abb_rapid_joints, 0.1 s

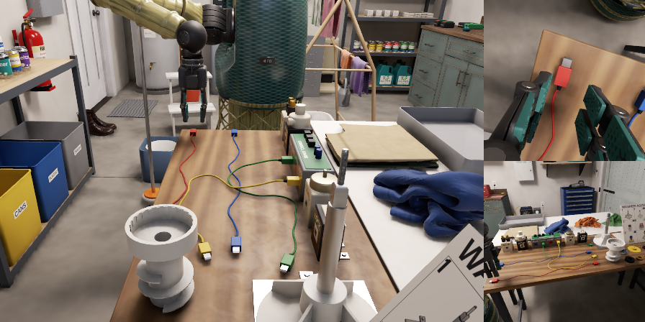R joints 129 58 46 130 -81 -70 -117, 562 -259 873, 1 0 -100, 1 100 0, 39. Torso joints 541. Base. Camera 1691 -164 1242, -90 4 -42, 4 100 2
MoveAbsJ [128.8,57.6,46.5,129.8,-80.6,-70.4,-116.6], vmax, fine, tool0;
g_MoveTo 39.0;
Set_torso [541.4];
Set_base [0.0,0.0,0.0];

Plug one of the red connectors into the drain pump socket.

MoveAbsJ [128.2,57.7,45.8,129.7,-81.5,-69.7,-117.2], vmax, fine, tool0;
g_MoveTo 36.0;
